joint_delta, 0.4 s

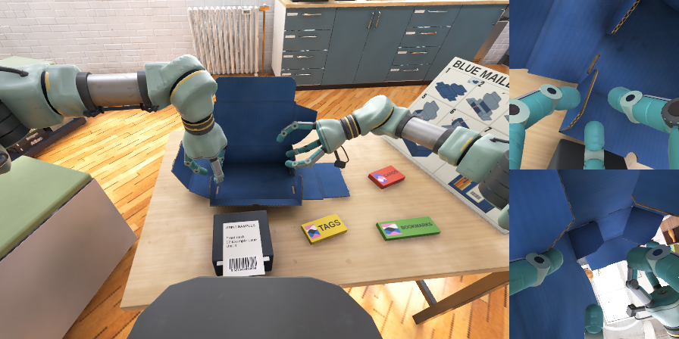R joints 81 39 -88 72 -53 70 42, 584 -91 882, -3 89 -46, -63 34 70, 61, tips 0 -38 146, 34 20 147, -34 20 147. L joints 101 29 -97 104 -119 99 15, 511 104 881, 14 -3 -99, 86 -49 14, 28, tips 0 22 146, 19 -11 146, -19 -11 146. Torso joints 243. Base. Head 0 44. Camera 106 0 1282, 71 0 -70, 0 -100 0

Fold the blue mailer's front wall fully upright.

R496498499494501504496507t500491501i500500500m500500500 L476499493500486484511490t500494500i496502500m505503500 B500500500 E499500
